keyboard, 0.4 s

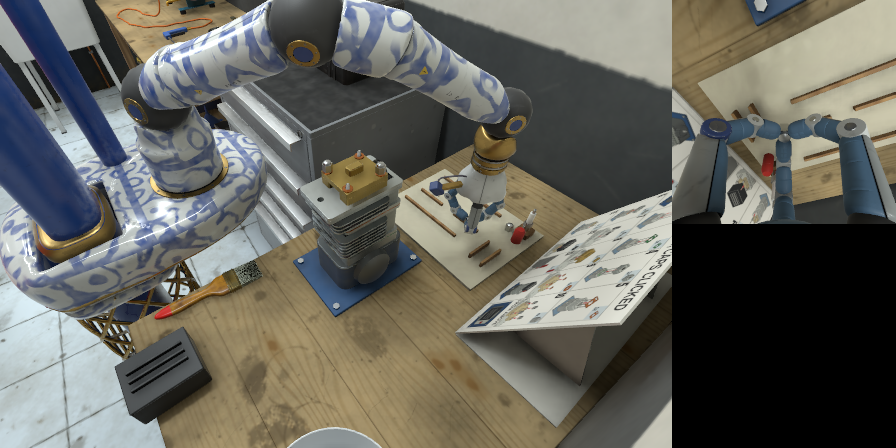R 248 560 511, 0 100 1, 31 -1 95, 10, tips 0 -13 131, 12 7 131, -11 6 132. Base. Camera 622, -3 73 68, 100 4 0

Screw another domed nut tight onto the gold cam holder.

> a54 r93 s2 q17 x10
